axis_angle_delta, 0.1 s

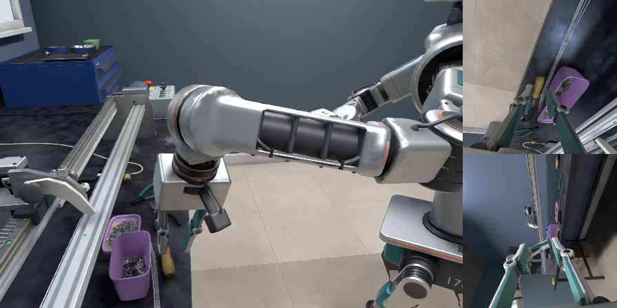R 493 337 112, 38 92 1, 12 -4 -99, 46. L 494 820 89, 38 -13 -92, 66 74 16, 28. Camera 149 1218 468, 46 -80 -39, -87 -50 -2

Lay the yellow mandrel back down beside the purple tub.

right position: 0.0 0.0 -0.1
left position: -0.8 0.2 1.7; rotation: -0.45 0.88 -0.13 0.5
